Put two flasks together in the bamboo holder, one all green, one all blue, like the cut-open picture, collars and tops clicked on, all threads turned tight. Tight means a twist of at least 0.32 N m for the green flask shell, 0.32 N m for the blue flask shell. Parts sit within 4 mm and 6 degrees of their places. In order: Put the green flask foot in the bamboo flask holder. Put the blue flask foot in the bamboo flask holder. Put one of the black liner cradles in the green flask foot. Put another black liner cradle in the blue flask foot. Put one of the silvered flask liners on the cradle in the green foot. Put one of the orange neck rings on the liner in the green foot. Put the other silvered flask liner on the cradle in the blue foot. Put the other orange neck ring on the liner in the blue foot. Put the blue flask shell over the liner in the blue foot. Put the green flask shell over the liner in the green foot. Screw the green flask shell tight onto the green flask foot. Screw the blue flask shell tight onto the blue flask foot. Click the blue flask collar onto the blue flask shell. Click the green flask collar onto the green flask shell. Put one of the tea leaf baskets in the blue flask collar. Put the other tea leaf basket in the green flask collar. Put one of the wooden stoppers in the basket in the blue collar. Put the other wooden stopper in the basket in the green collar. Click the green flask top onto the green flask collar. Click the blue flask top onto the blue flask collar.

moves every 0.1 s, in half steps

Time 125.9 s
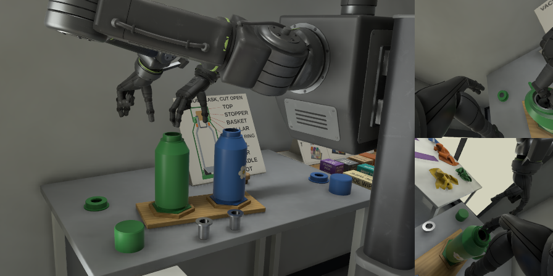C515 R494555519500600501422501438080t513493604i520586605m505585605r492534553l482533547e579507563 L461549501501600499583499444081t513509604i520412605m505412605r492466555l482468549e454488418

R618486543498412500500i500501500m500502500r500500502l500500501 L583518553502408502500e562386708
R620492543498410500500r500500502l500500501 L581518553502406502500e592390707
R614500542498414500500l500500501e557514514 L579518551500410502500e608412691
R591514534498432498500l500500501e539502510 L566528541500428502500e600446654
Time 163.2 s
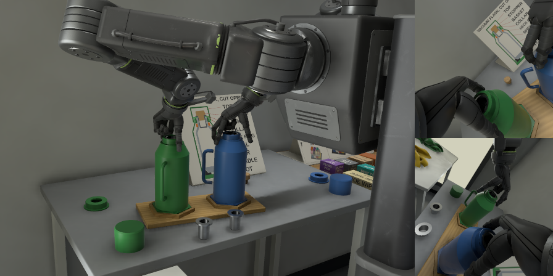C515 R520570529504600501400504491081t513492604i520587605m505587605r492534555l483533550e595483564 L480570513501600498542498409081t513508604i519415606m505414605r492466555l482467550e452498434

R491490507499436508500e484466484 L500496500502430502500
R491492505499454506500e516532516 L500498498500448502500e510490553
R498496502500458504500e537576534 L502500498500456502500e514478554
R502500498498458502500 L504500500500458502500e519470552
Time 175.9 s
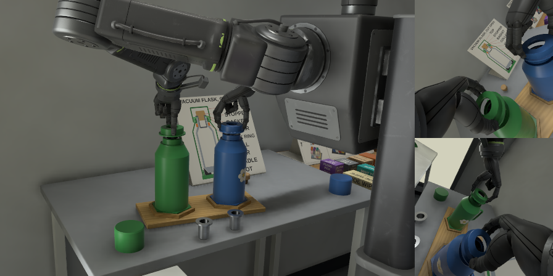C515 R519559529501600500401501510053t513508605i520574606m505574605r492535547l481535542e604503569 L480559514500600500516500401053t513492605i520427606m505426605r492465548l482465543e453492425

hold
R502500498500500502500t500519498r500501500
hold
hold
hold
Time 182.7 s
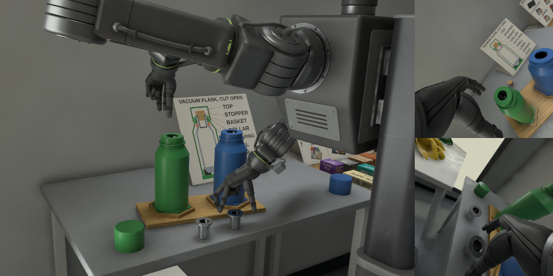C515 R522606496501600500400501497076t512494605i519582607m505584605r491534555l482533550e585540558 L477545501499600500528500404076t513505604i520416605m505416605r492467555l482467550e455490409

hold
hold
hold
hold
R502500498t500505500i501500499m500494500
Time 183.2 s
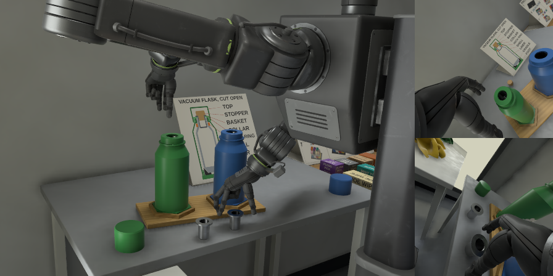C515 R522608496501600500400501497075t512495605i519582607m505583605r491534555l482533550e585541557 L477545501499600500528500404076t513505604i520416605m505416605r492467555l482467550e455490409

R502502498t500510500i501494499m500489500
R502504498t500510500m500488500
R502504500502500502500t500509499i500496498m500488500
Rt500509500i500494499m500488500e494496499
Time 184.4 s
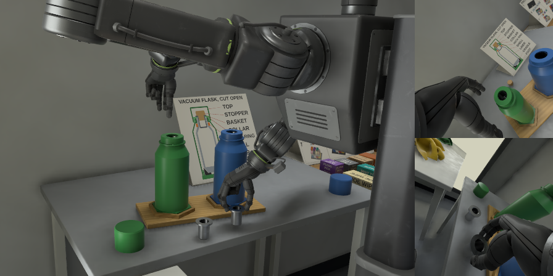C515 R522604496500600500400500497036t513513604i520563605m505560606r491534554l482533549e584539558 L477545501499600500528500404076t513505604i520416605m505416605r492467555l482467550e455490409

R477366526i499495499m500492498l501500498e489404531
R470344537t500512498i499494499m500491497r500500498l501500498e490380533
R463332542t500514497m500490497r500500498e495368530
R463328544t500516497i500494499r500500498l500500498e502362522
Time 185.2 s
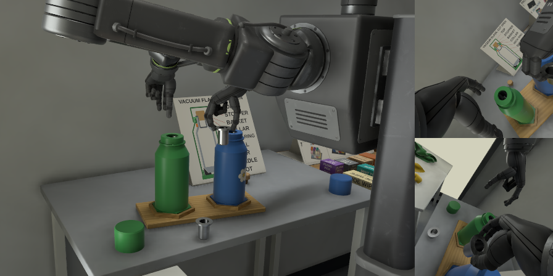C515 R512554512500600501400500497035t513513604i520562605m505560606r492534549l482533544e587501566 L476545501499600500528500404076t513505604i520416605m505416605r492467555l482467550e455490409

R542426615e623462519
R549474602r500501498l500501499e613494516
R542508575e583512511 L504498500
R526520541
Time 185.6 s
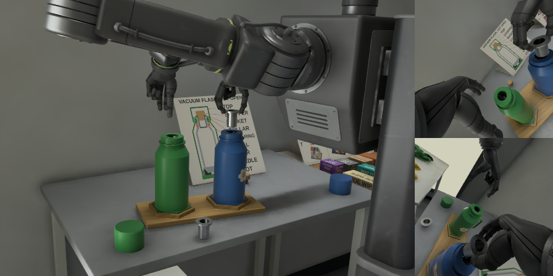C515 R519549528500600500400500497035t513513604i520562605m505560606r492535547l482534543e604498568 L477545501499600500528500404076t513505604i520416605m505416605r492467555l482467550e455490409

R512516517
R504510504t500511499i499497500m500492498r500501500l500501500
hold
hold
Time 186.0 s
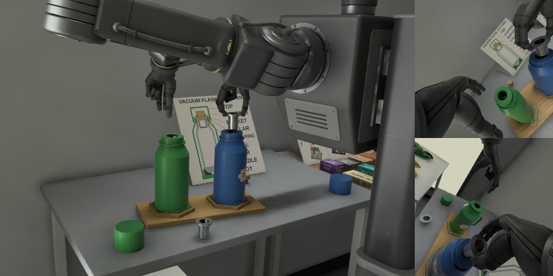C515 R519551529500600500400500497036t513512605i520562605m505560606r492536547l482535543e607499569 L476545501499600500528500404076t513505604i520416605m505416605r492467555l482467550e455490409

hold
hold
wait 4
R500508500500500502500
R500518504
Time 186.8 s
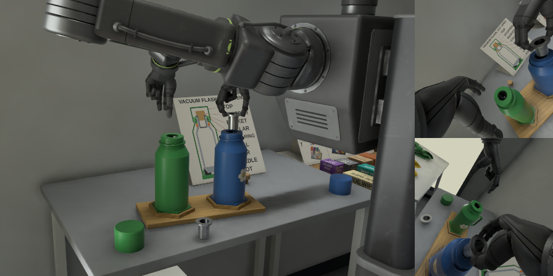C515 R519551529500600500400500497036t513512605i520562605m505560606r492536547l482535543e607499569 L477545501499600500528500404076t513505604i520416605m505416605r492467555l482467550e455490409

R500528504
R500532502
R500536500
R502536498t499512498
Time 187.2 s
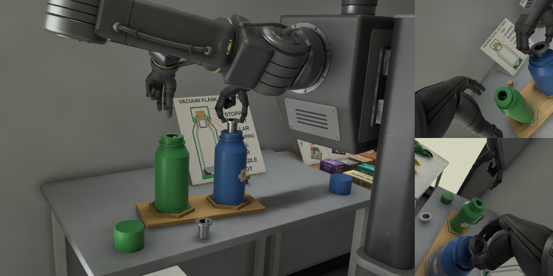C515 R519555530499600500400499497036t513512605i520562605m505560606r492536547l482535543e607502569 L477545501499600500528500404076t513505604i520416605m505416605r492467555l482467550e455490409

R502536498
R502532498
R502522500
R502512500
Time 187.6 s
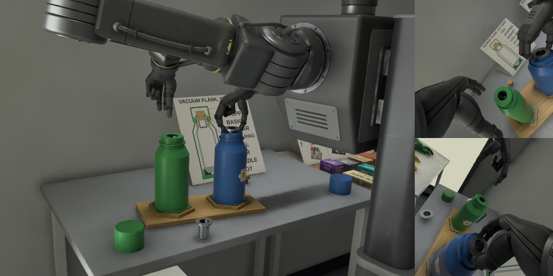C515 R519561530499600500400499497036t512512604i520562605m505560606r492536547l482535543e606506569 L477545501499600500528500404076t513505604i520416605m505416605r492467555l482467550e455490409

hold
Rt501514498i500496499
Rt501515498i500495499m500491497
Rt501516498i499494499m500490497
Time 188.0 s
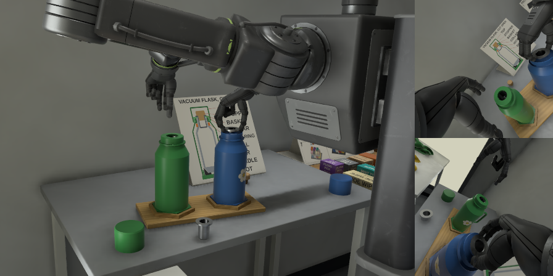C515 R519561530499600500400499497036t512512604i520561605m505560606r492536547l482535543e606506569 L477545501499600500528500404076t513505604i520416605m505416605r492467555l482467550e455490409

Ri499495499
Rt500508499i500498500m500495499 L512502499500506500500t500494500i500506500m500505500
R502500500t500500499i501500500m500500501 L532510499500516500500
R502498500t500499500i500501500m500501500 L561526498500532500500t500494500i500506500m500505500
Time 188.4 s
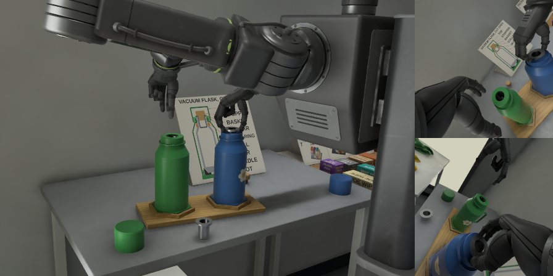C515 R518561530499600500400499497038t512510604i521561605m505560606r492536547l482535543e606506569 L479546501499600500523500403066t513500604i520422605m505421605r492467555l482467550e455490410

Rt500499500i500502500m500502500 L589548495500550500500t500498500i500502500m500501500
R501490506500502502500t500499500i500503500m500503500 L600574487500562500500t500488501i499507501m500506500r500499499l500500499e491518531
R500478516500504502500t500498500i500504500m500504500 L597600474500566500500t500499500i500502500m500503500r500499500l500499500e487532527
R497480546500510500500t500493500i500509500m500512500r500498502l501498502 L581620460500562498500r500500501l500500501e488560515
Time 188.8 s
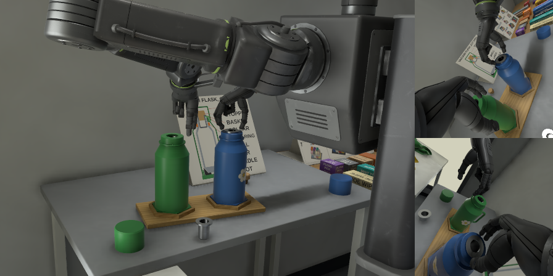C515 R518560531498600500400498498043t512508604i521565605m505563606r492536547l482535543e607505569 L493558499499600500492500400056t513494605i520426605m505425605r492466555l482467550e453493414

R493502588500518500500t501493500i499510500m500512500r500498503l500499502e522492500 L560634448500554498500l500500501e489582493
R493532622500526498500t501496500r500499506l500498505 L541642440500546498500t500502500i500499500e494598479
R501558641500530500500r500499505l500500503e518508498 L529646435500542498500e501596472
R517582641500530500500t500501500l500500502e536538500 L523646436500538498500e507590475
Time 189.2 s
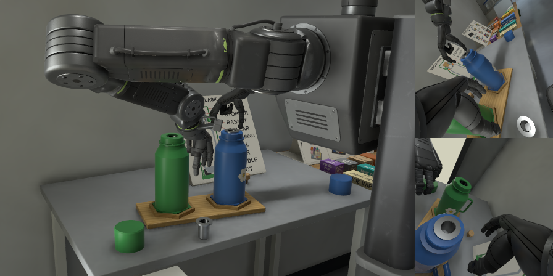C515 R517563547499600500400499510058t512503604i520574605m505574606r492534553l482533547e611505569 L500578492500600500468500405060t513497605i520425605m505425605r492466556l482467550e452506412

R538600629502530500500r500500502l500500501e545550497 L521640440500534500500
R557618611502528500500r500500502l500500501 L517622452500526500500
R570628594502526500500l501499503 L512596467500516500500
R576634583502524500500 L508564481
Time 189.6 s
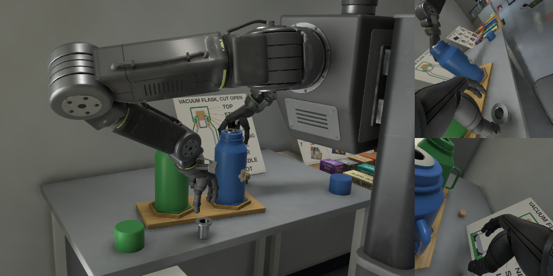C515 R524580566499600500403499525058t512504604i520574605m505574606r492534555l482533549e618513568 L502598484500600500454500411060t513497605i520425605m505425605r492466556l482467550e453517411

R576632575502522498500l500500501 L503536492500504500500
R564620559502518498500
R544598537
R522570516 L502500498
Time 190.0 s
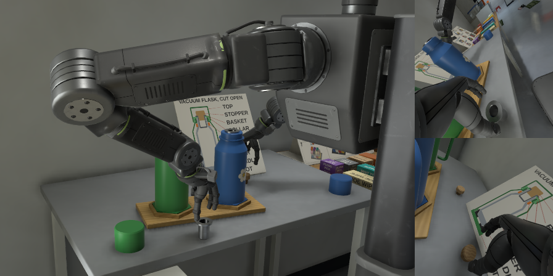C515 R535602577500600500406500535058t512504604i520574605m505574606r492534556l482533550e623522566 L502603483500600500452500412060t513497605i520425605m505425605r492466556l482467550e453520412

hold
hold
R502504498
hold
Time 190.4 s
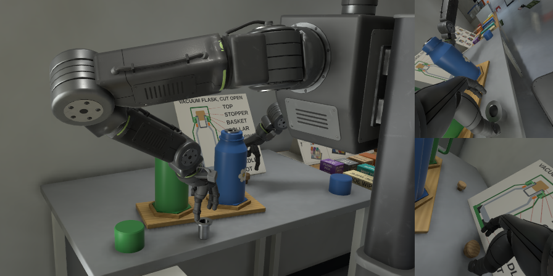C515 R535605577500600501407500536058t512504604i520574605m505574606r492534556l482533550e623525566 L502603483500600500452500412060t513497605i520425605m505425605r492466556l482467550e453520412

hold
R502510500 L500508498
R500522500e488506501 L500518498
R500534498 L500528498
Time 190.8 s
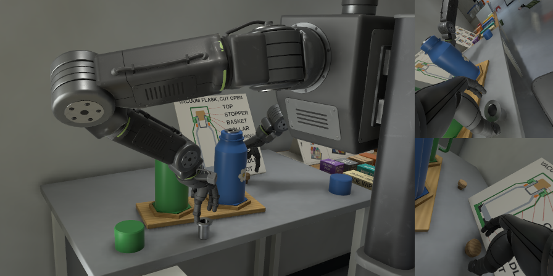C515 R535607577500600501407500536058t512504604i520574605m505574606r492534556l482533550e622526566 L502604483500600500452500412060t513497605i520425605m505425605r492466556l482467550e453520412

R500536498 L502530500
R500528498 L502522500
R502514498500500502500
R502506498
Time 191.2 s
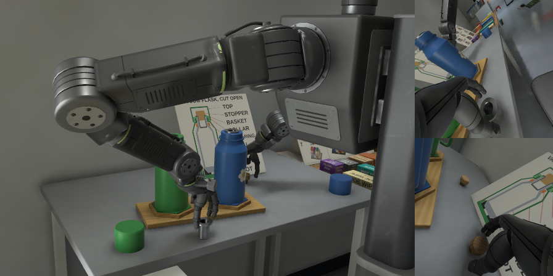C515 R535612577500600500407500536058t512504604i520574605m505574606r492534556l482533550e621528566 L502608483500600500452500412060t513497605i520425605m505425605r492466556l482467550e454523413

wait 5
L500500498
hold
L498500498
hold
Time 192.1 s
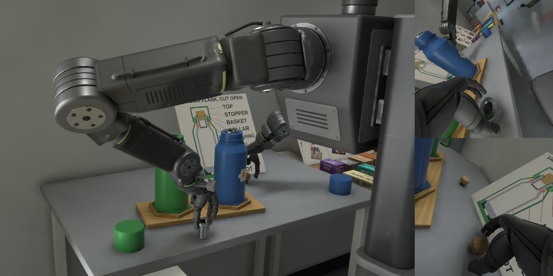C515 R535612577499600500407499536058t512504604i520574605m505574606r492534556l482533550e621528565 L502608483500600500452500412060t513497605i520425605m505425605r492466556l482467550e454523413

hold
hold
Rt500504500i500497500m500497500 L502502498t500498500i500503500m500503500
R500502500t500509500i500492500m500492500 Lt500492500i500509500m500508500
Rt500513500i500488500m500488500 L502504498t500489500i500512500m500512500
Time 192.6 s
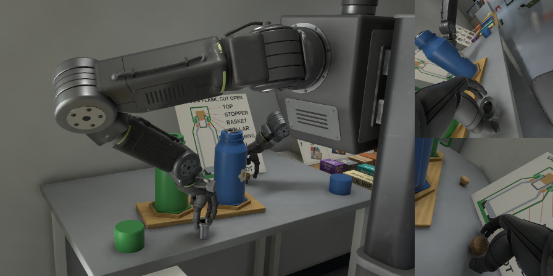C515 R535612577499600500407499536047t512510604i520569605m505569606r492534556l482533550e621528565 L502608483500600500452500412050t513493605i520430605m505430605r492466556l482467550e454523413

Rt500512500i500488500m500488500 Lt500489500i500512500m500512500
R502502498t500510500i500488500m500487500 Lt500489500i500512500m500512500
Rt500509500m500494500 Lt500497500i500509500m500509500
R502500498t500499500i500499500m500499499 Lt500495499i499501499m500501499r500500499l500500499
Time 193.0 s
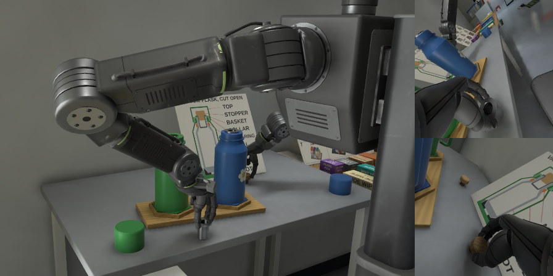C515 R535612577499600500407499536029t512517605i520559606m505559606r492534556l482533550e621528565 L502609483500600500452500412036t512488605i520440606m505439606r492466556l482467550e454523413

R502496498t501506498i500498499m500498498r500500499l501500500 L502496500t501488498i499501499m500502498r500500497l500500498
R502476498t502512497i499495498m500494497r500500497l501500498 L500474500t502482497i499503499m500503498l501500498
R501448494t502515496i499493498m500493498 L500442504t501485498m500506498l501500498
R494408479500498500500t501514497 L491400513t501484497i499510498m500510497r500500498l501500498e494442481
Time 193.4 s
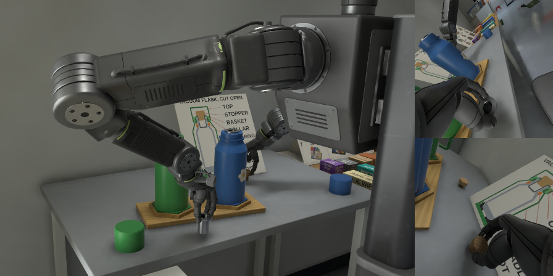C515 R535608577499600500407499536028t513519604i520559605m505559605r492534553l482533548e622527566 L502604483500600500452500412036t513485604i520437606m505437605r492466553l483467548e453521412

R488378461500494500500t501515496i499492498m500492498r500500498l500500498 L481368526t501485497r500500498e496434477
R484356446498492500500t501514497r500500498 L474344535r500500498l500500498e499428476
R483348436498490498500r500500498l500500498e512454503 L471332543r500500498l500500498e500428482
R481344432498488498500e507430507 L469328545
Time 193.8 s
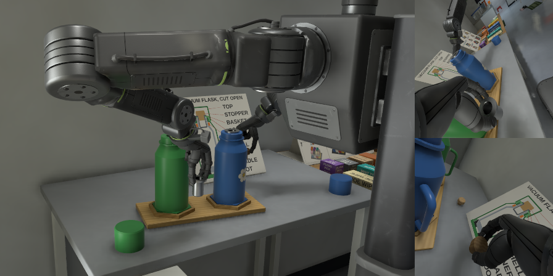C515 R533589571499600500406499533027t513518604i520559605m505558605r492533551l482533546e625518567 L498583488500600500453500412035t513486604i520439605m505438605r492467551l483467546e453510408

R480342427500488498500t500515497r500500498l500501498e497426508 L467328549m500508498r500500498l500500498
R478344425500488500500 L462332556
R477348417500488500500 L453344567
R471368398498484500500m500493498r500501498l500501498 L436382590r499499499l500499499
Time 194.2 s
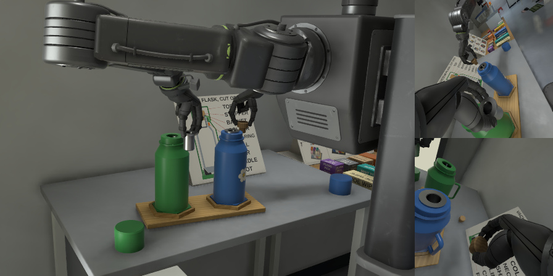C515 R529564559499600501404499527027t513518604i520558605m505558605r492533549l482534544e625507568 L491557497500600500452500412035t513486604i520439605m505438605r492467549l482467544e453500409

R465392380498480498500e439444506 L424424605e491464582
R458430363498478498500e417454507 L434472593e493480580
R457462361500478498500 L450504569
R466496384500482500500r499501499 L472518537r500499499l500499499
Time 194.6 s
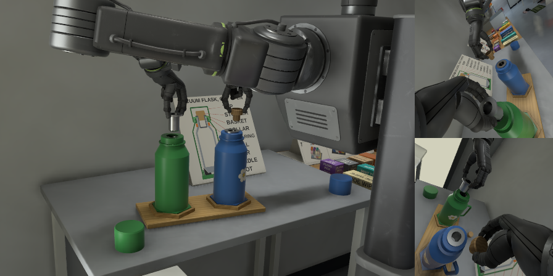C515 R522550537500600501401500515027t512518604i520558605m506558605r492534548l482535543e614500569 L480549513501600499452500412035t513486604i520439605m505438605r491466548l482466543e452496420

R479514417 L488516515
R491520455498492502500
R498516480 L502504500
hold
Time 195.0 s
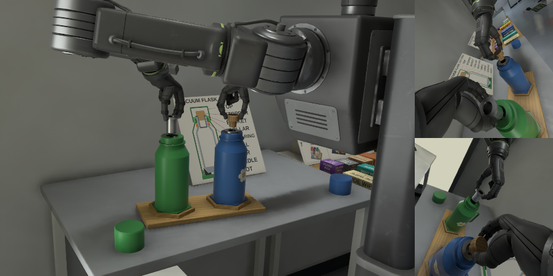C515 R519553529500600500401500510027t512518604i520558605m506558605r491535547l482535542e606501569 L479551514500600500452500412035t513486604i520439605m505438605r492465547l482465543e452497422

hold
hold
hold
R500514498500500498500 L504512498
R500528498502500498500 L506524499
